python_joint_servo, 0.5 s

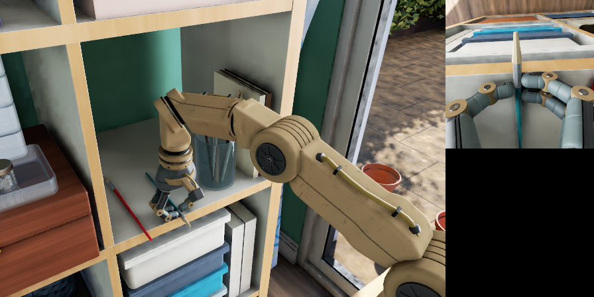R joints 75 60 42 -26 91 -102, 171 -416 -2, 1 -2 -100, 100 0 1, 6, tips 0 -12 107, 10 8 108, -10 8 108. Torso joints 396. Camera 440 102 514, -50 -69 -53, -82 57 3
arm.servo_j([1.312, 1.045, 0.742, -0.462, 1.587, -1.783])
arm.gripper.move(0.006)
arm.move_thumb(0.000, -0.012, 0.107)
arm.move_index(0.010, 0.008, 0.108)
arm.move_middle(-0.010, 0.008, 0.108)
torso.move(0.396)

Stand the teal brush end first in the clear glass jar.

arm.servo_j([1.312, 1.040, 0.639, -0.522, 1.728, -1.839])
arm.gripper.move(0.003)
arm.move_thumb(0.000, -0.011, 0.107)
arm.move_index(0.010, 0.007, 0.109)
arm.move_middle(-0.010, 0.007, 0.108)
